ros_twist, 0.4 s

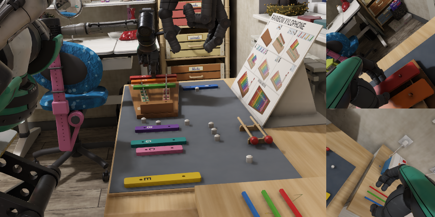R 505 -261 299, 0 0 -100, 100 0 0, 36, tips 15 21 124, 24 73 125, 6 72 125, -10 40 66, -21 39 60. L 449 596 63, -1 1 -100, -3 -100 -1, 23, tips 15 -28 124, 24 -66 125, 6 -66 125, -10 -42 56, -22 -42 51. Camera 434 -939 403, 3 96 -29, 100 -4 -5

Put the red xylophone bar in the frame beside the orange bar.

right_twist: {linear: {x: 0.000, y: 0.000, z: 0.000}, angular: {x: 0.00, y: 0.00, z: 0.00}}
right_gripper: {position: 0.036}
right_thumb: {thumb_x: 0.000, thumb_y: 0.000, thumb_z: 0.000}
right_index: {index_x: 0.000, index_y: 0.000, index_z: 0.000}
right_middle: {middle_x: 0.000, middle_y: 0.000, middle_z: 0.000}
right_ring: {ring_x: 0.000, ring_y: 0.000, ring_z: 0.000}
right_little: {little_x: 0.000, little_y: 0.000, little_z: 0.000}
left_twist: {linear: {x: 0.000, y: 0.000, z: 0.009}, angular: {x: 0.00, y: 0.00, z: 0.00}}
left_gripper: {position: 0.026}
left_thumb: {thumb_x: -0.001, thumb_y: 0.037, thumb_z: 0.010}
left_index: {index_x: 0.001, index_y: -0.018, index_z: 0.002}
left_middle: {middle_x: -0.001, middle_y: -0.019, middle_z: 0.007}
left_ring: {ring_x: 0.000, ring_y: 0.000, ring_z: 0.000}
left_little: {little_x: 0.000, little_y: 0.000, little_z: 0.000}
